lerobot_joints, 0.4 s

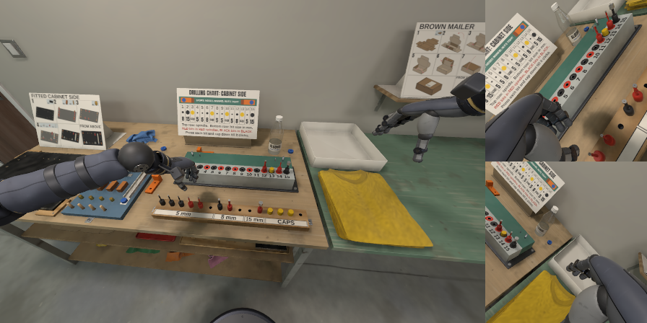R joints 1 113 13 108 108 -59 13, 480 -400 337, 0 0 -100, 98 17 0, 96, tips 15 -12 123, 21 106 124, 4 106 125, -13 107 122, -28 104 102. L joints 79 60 -83 117 63 -59 35, 522 189 135, 0 0 -100, -89 46 0, 28, tips 15 -25 125, 21 -68 126, 3 -68 125, -13 -69 121, -28 -71 109. Torso joints 661. Base. Camera 134 0 580, 75 0 -66, -1 -100 0
{"right_j1.pos": 1.3, "right_j2.pos": 112.7, "right_j3.pos": 12.7, "right_j4.pos": 107.7, "right_j5.pos": 108.3, "right_j6.pos": -59.4, "right_j7.pos": 13.0, "right_grip.pos": 100, "right_thumb_x.pos": 15.0, "right_thumb_y.pos": -12.0, "right_thumb_z.pos": 123.1, "right_index_x.pos": 21.1, "right_index_y.pos": 105.7, "right_index_z.pos": 124.2, "right_middle_x.pos": 4.0, "right_middle_y.pos": 106.3, "right_middle_z.pos": 125.3, "right_ring_x.pos": -12.5, "right_ring_y.pos": 106.7, "right_ring_z.pos": 121.6, "right_little_x.pos": -28.2, "right_little_y.pos": 104.4, "right_little_z.pos": 102.2, "left_j1.pos": 78.9, "left_j2.pos": 59.8, "left_j3.pos": -82.6, "left_j4.pos": 117.3, "left_j5.pos": 63.5, "left_j6.pos": -58.9, "left_j7.pos": 35.3, "left_grip.pos": 29, "left_thumb_x.pos": 14.6, "left_thumb_y.pos": -24.9, "left_thumb_z.pos": 124.7, "left_index_x.pos": 21.2, "left_index_y.pos": -68.3, "left_index_z.pos": 125.5, "left_middle_x.pos": 3.4, "left_middle_y.pos": -67.9, "left_middle_z.pos": 125.3, "left_ring_x.pos": -12.8, "left_ring_y.pos": -68.6, "left_ring_z.pos": 121.4, "left_little_x.pos": -27.9, "left_little_y.pos": -71.0, "left_little_z.pos": 109.5, "t1.pos": 661.3, "forward.pos": 0.0, "left.pos": 0.0, "turn_left.pos": 0.0}

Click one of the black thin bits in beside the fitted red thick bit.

{"right_j1.pos": 1.0, "right_j2.pos": 112.8, "right_j3.pos": 12.7, "right_j4.pos": 107.5, "right_j5.pos": 108.3, "right_j6.pos": -59.3, "right_j7.pos": 12.9, "right_grip.pos": 100, "right_thumb_x.pos": 14.9, "right_thumb_y.pos": -12.0, "right_thumb_z.pos": 123.1, "right_index_x.pos": 21.1, "right_index_y.pos": 105.6, "right_index_z.pos": 124.3, "right_middle_x.pos": 3.9, "right_middle_y.pos": 106.3, "right_middle_z.pos": 125.3, "right_ring_x.pos": -12.6, "right_ring_y.pos": 106.7, "right_ring_z.pos": 121.6, "right_little_x.pos": -28.2, "right_little_y.pos": 104.3, "right_little_z.pos": 102.2, "left_j1.pos": 70.7, "left_j2.pos": 67.1, "left_j3.pos": -84.6, "left_j4.pos": 117.6, "left_j5.pos": 59.2, "left_j6.pos": -49.5, "left_j7.pos": 31.3, "left_grip.pos": 29, "left_thumb_x.pos": 14.8, "left_thumb_y.pos": -25.0, "left_thumb_z.pos": 124.8, "left_index_x.pos": 22.0, "left_index_y.pos": -68.5, "left_index_z.pos": 125.5, "left_middle_x.pos": 3.4, "left_middle_y.pos": -68.0, "left_middle_z.pos": 125.3, "left_ring_x.pos": -12.8, "left_ring_y.pos": -68.6, "left_ring_z.pos": 121.3, "left_little_x.pos": -27.9, "left_little_y.pos": -71.1, "left_little_z.pos": 109.5, "t1.pos": 661.2, "forward.pos": 0.1, "left.pos": 0.0, "turn_left.pos": 0.0}
